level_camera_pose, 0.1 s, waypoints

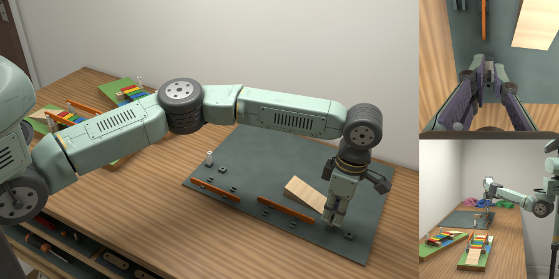R 299 634 576, 0 100 0, 51 0 86, 11. Base. Camera 693, 1 60 80, 100 -2 0
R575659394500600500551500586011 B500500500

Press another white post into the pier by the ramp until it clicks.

R569649399500600500552500586000
